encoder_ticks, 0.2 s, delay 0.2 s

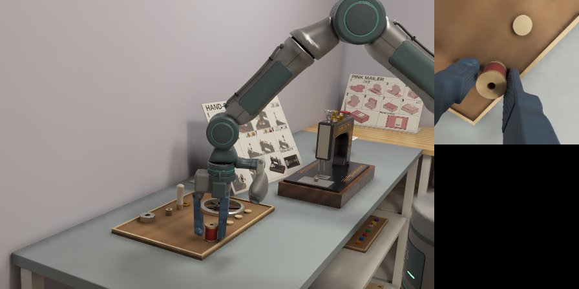R joints -4 47 92 0 41 -87, 628 44 31, -1 0 -100, -100 -2 1, 35. Torso joints 167. Base. Camera 518 1215 521, 10 -97 -23, -99 -12 5
2001,2584,3100,2052,2511,1057,35,167,0,0,2048

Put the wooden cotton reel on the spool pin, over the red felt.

2002,2578,3105,2054,2507,1055,26,167,0,0,2048
